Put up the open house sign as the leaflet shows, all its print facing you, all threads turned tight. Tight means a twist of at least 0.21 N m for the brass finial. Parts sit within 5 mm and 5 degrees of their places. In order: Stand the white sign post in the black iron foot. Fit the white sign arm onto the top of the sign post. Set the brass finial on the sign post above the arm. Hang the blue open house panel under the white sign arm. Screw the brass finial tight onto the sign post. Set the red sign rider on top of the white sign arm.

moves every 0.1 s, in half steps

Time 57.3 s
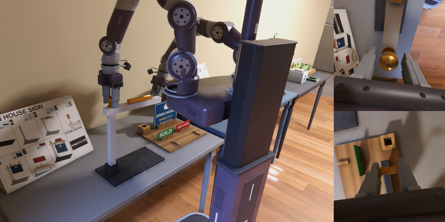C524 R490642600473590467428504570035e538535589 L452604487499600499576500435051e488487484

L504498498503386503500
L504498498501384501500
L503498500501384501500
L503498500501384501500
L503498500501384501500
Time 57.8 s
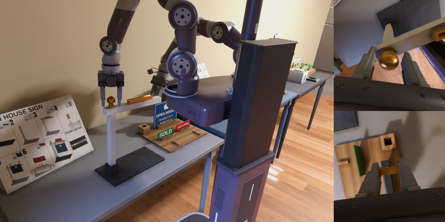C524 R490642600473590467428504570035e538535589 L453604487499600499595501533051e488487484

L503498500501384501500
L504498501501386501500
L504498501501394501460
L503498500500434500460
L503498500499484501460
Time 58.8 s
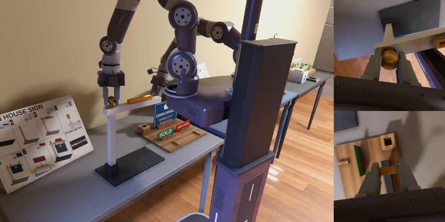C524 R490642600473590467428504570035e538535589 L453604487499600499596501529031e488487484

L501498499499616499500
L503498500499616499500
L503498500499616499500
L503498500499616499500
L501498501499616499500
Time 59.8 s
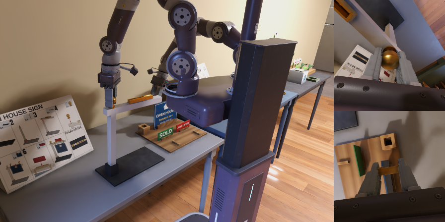C524 R490642600473590467428504570035e538535589 L452604488498600499478498402031e488487484

L503498503497616497500
L504498501497616497500
L503498500499616499500
L503498500499616499500
L503498500499616499500
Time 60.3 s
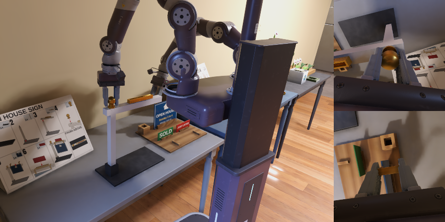C524 R490642600473590467428504570035e538535589 L452604488499600499405498469031e488487484

L504498501499616499500
L504498501499616499500
L504498498497616497500
L504498498497616497500
L504498498497616497500
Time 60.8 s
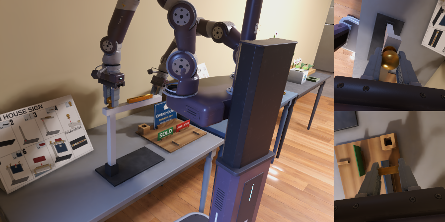C524 R490642600473590467428504570035e538535589 L453604488498600499426500567031e488486485

L504498498497616497500
L506498497497612497500
L504498496499602499500
L503498497499566499500
L501498499499526499500
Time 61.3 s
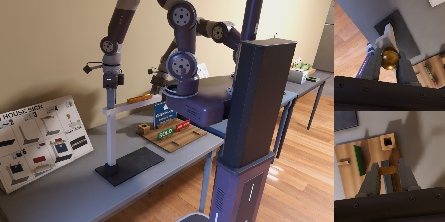C524 R490642600473590467428504570035e538535589 L453604488499600499496501600031e488486484

hold
hold
L503498500500454500520
L503498500500408500500
L501498501501384501500
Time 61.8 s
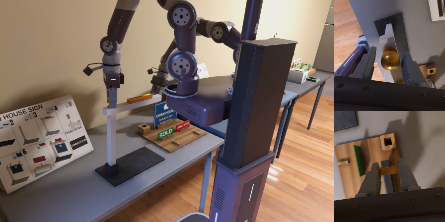C524 R490642600473590467428504570035e538535589 L453604488499600499456501590051e488486484

L501498501501384501500
L501498501501384501500
L500498500501384501500
L501498499501384501500
L501498499501384501500
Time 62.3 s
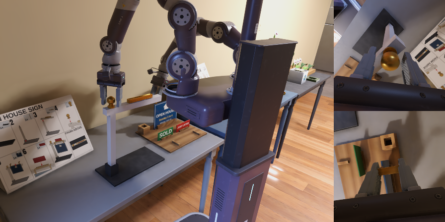C524 R490642600473590467428504570035e538535589 L453604488499600499400499507051e488487484

L501498499501384501500
L500498500501384501500
L500498500501386501500
L501498499501384501500
L501498499501384501500
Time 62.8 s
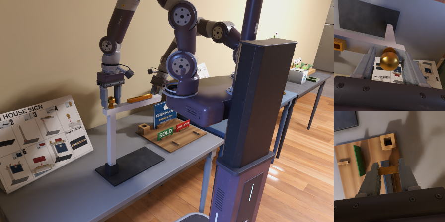C524 R490642600473590467428504570035e538535589 L452604488499600499444498417051e488487484

L503498497501384501500
L503498497501386501500
L503498497501394501460
L503498500501432501460
L503500500501484501460
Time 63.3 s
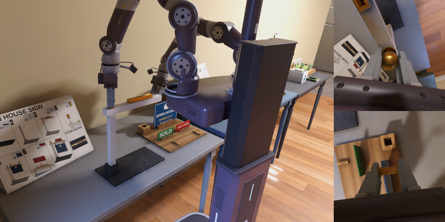C524 R490642600473590467428504570035e538535589 L452604487499600498521499402031e488487484

L501500501500544500490
L501500501499590499490
L501500501499612499490
L503500500500616497500
L504500501500616497500
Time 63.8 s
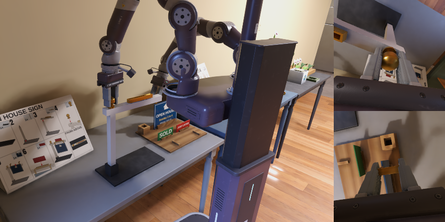C524 R490642600473590467428504570035e538535589 L452604488499600498442498419031e488487484

L504500501499616499500
L504500501499616499500
L504498501500616497500
L504498501500616497500
L504498501498616496500
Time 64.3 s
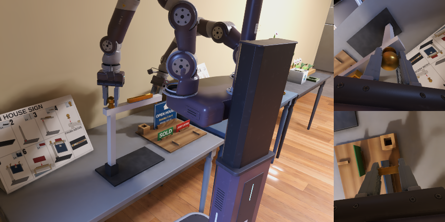C524 R490642600473590467428504570035e538535589 L452604488498600499401498510031e488487484

L506498500497614497500e492498500
L506498500497616497500
L504498498497616497500
L504498498497616497500
L504498498499616499500
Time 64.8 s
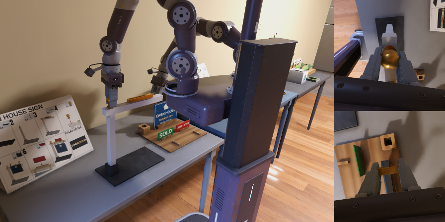C524 R490642600473590467428504570035e538535590 L453604488499600498457501590031e487486485

L504498498499608499500
L503498500500570500500
L501498501500530500500
hold
hold
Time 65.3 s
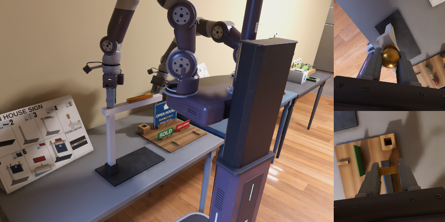C524 R490642600473590467428504569035e538535590 L453604488499600499495501600031e487486485

R503474500 L503498500500502500525
R504444498 L503492500
R505422491 L503470500
R510418474 L501444496501498501500
R521428443 L484432479503478503500
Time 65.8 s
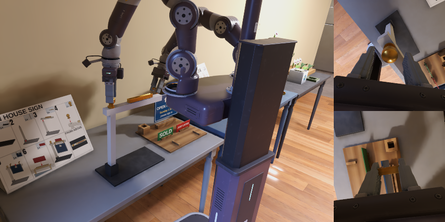C524 R491627597472591468429503570035e541523586 L452596487498600499494501600056e492483484

R530444413500500503500 L463436463507456504500
R533454394 L450458453514434505500
R535458393 L445482451519420506500
R535458393 L443496452520414505500
R536458394499500501500 L446498455521414504500
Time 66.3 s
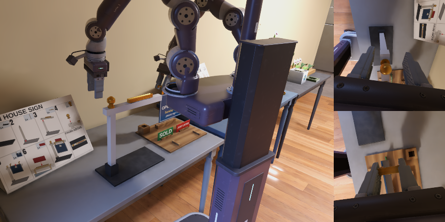C524 R498617574471590469429502570035e546505571 L440589477492599509441488580056e492482478

R538456393 L452500458524414503500
R538456393 L453500459526414502500
R538458393499498501500 L452498458528416499500
R533458394 L449498455530418495500
R513462392499500501500 L448500454531420493500
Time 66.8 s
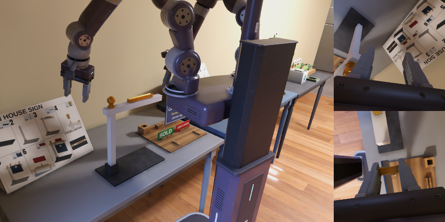C524 R507605544469590469429500570035e556492552 L425589464480595524402478505056e484486469

R490470394 L446500455529426492500
R457482402 L451500459525442494500
R431490413 L461498466518460495500
R417496419 L477498481510478498500
R414496422
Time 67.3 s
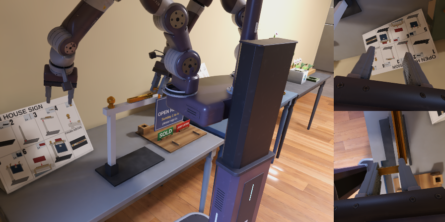C524 R492603520470590469429501570035e551491539 L415589456474591531408486464056e477492461

R414496422 L501498501
R414494422
R417494422 L503498500500500500500
R420496425
R430496437
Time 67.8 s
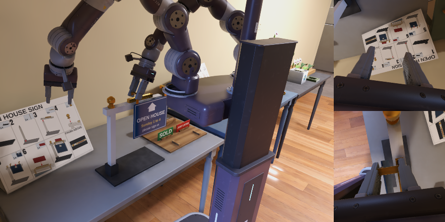C524 R470603500470590469429501570035e538499529 L415589456474591531408486464056e477492461

R448496454
R472496474
R491496492
R500496500501500501500
hold
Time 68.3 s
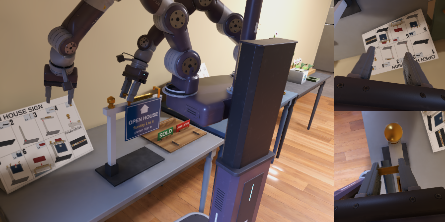C524 R465602496469590469429500570035e535503525 L415589456474591531408486464056e478492461

hold
R497504509
R492508517
R491510522
R492512520
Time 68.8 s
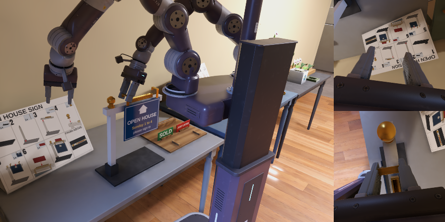C524 R463604499469590469429500570035e533504526 L415589456474591531408486464056e478492461

R496518513
R499524504
R500526500
R503526500
R503524500
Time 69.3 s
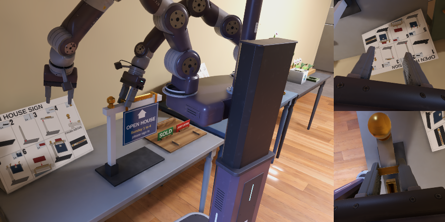C524 R462611499469590469429500570035e530508527 L415589456474591531408486464056e478492461

R504522501
R504514501
hold
hold
R503498500499500499528
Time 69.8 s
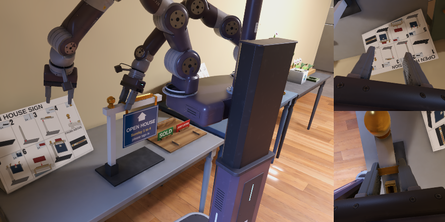C524 R462614499469590469429500570036e529510526 L415589456474591531408486464056e478492461

hold
hold
hold
hold
R504498501
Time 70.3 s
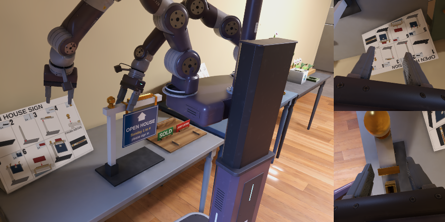C524 R462614499470590469429500570063e529510526 L415589456474591531408486464056e478492461

R506494503
R512472511
R522450521
R534438534
R546442551
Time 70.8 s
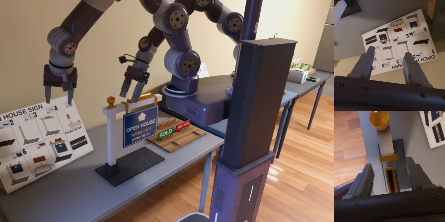C524 R467603505469590469429500570063e534503529 L415589456474591531408486464056e478492461

R556460569
R563482581
R567494590
R568498591
R568500591
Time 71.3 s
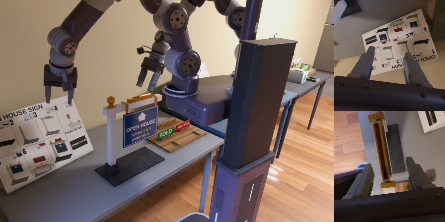C524 R482599526469590468429500570063e545493540 L415589456474591531408486464056e477492461

R569500590
R569502590
R569508590
R566522587
R561536584501500499495
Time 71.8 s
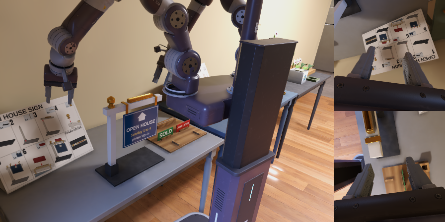C524 R499602549469590468429500570063e553491552 L415589456474591531408486464056e477492461

R558554579
R553566572501500499497
R550576566
R547580564503500500496
R546582562
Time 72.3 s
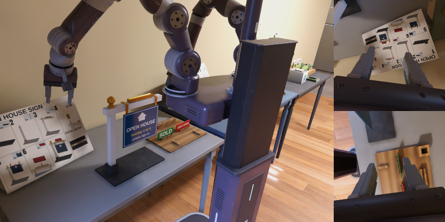C524 R512620567469590468429501570051e552501568 L415589456474591531408486464056e477492461

R544582561501500499497
R546582562
R546582562501500499496
R546582562
R544582561503500500497
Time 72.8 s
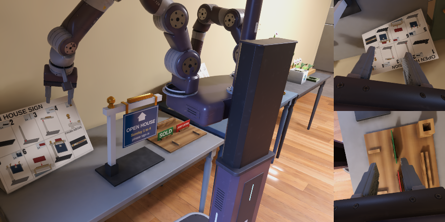C524 R523642582470590468428502570041e552519585 L415589456474591531408486464056e477492461

R544582561
R544582561503502500497
R544580561
R544576558501500499500
R537564548
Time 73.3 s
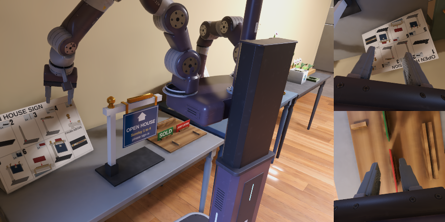C524 R534662597470590468428502570038e559540600 L415589456474591531408486464056e477492461

R528548537
R516526521
R509508505503500500497
R503500500
hold
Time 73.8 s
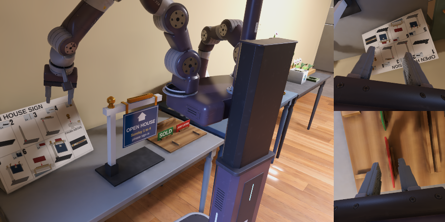C524 R536667600471590469429501570035e561546603 L415589456474591531408486464056e477492461

hold
hold
R498514496
R493528490501500499500
R491536486
R491536486e484536499 L503498500
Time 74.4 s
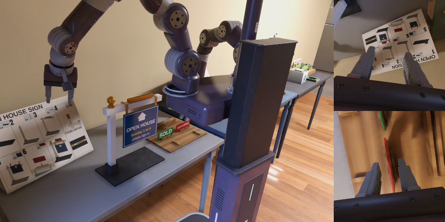C524 R535672598472591469428501570035e559551602 L415589456474591531408486464056e477492461

R491536489e484532502
R493530490e487530499
R497518494 Le499498501
hold
hold
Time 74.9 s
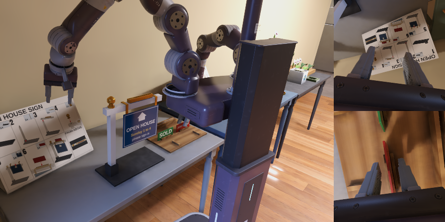C524 R533678596472591469428501570035e557557602 L415589456474591531408486464056e478492461

R501500499500500500465
hold
hold
hold
hold
hold
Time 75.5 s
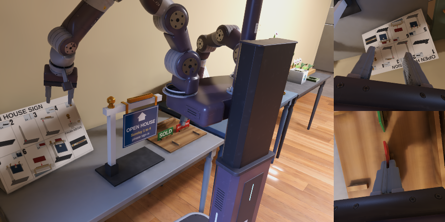C524 R533679596472591469428501570003e557557602 L415589456474591531408486464056e477492461

hold
hold
hold
R503498497
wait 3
R503472500
R501442496
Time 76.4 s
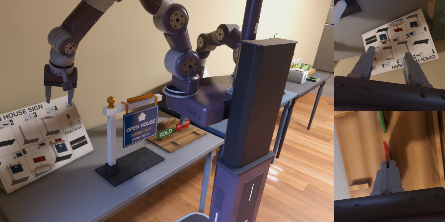C524 R533675596471591470429501570003e557555602 L415589456474591531408486464056e477492461

R498420487
R492412473
R484410458
R480410443
R477408437499500501500
